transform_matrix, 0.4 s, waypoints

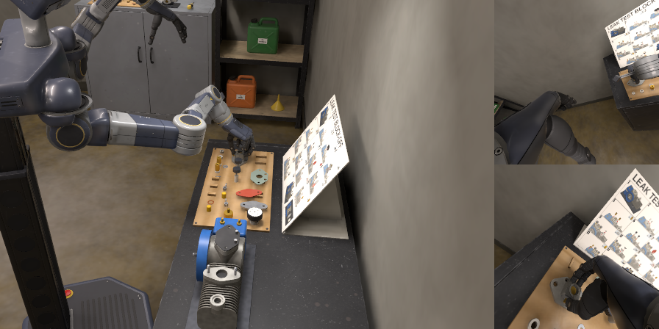R 617 24 32, 0 0 -100, 92 -39 0, 27, tips 15 21 124, 23 63 125, 6 63 125, -10 40 59, -21 40 53. L 422 300 359, 0 0 -100, -100 0 0, 96, tips 15 12 123, 21 -106 124, 4 -106 125, -13 -107 122, -28 -104 102. Base. Camera 155 -1294 887, 29 79 -55, 95 -32 4
right matrix: 0.394 0.919 -0.002 0.617 0.919 -0.394 -0.001 0.024 -0.001 -0.001 -1.000 0.032; gripper: 0.027; thumb: 0.015 0.021 0.124; index: 0.023 0.063 0.125; middle: 0.006 0.063 0.125; ring: -0.010 0.040 0.059; little: -0.021 0.040 0.053
left matrix: 0.000 -1.000 -0.003 0.422 -1.000 0.000 0.000 0.300 0.000 0.003 -1.000 0.359; gripper: 0.096; thumb: 0.015 0.012 0.123; index: 0.021 -0.106 0.124; middle: 0.004 -0.106 0.125; ring: -0.013 -0.107 0.122; little: -0.028 -0.104 0.102
base: 0.000 0.000 0.000

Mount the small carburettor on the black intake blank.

right matrix: 0.394 0.919 0.001 0.609 0.919 -0.394 -0.001 0.004 -0.001 0.001 -1.000 0.093; gripper: 0.012; thumb: 0.016 0.038 0.121; index: 0.022 0.055 0.123; middle: 0.005 0.055 0.122; ring: -0.010 0.041 0.057; little: -0.021 0.041 0.051
left matrix: 0.000 -1.000 -0.002 0.422 -1.000 0.000 0.001 0.300 -0.001 0.002 -1.000 0.359
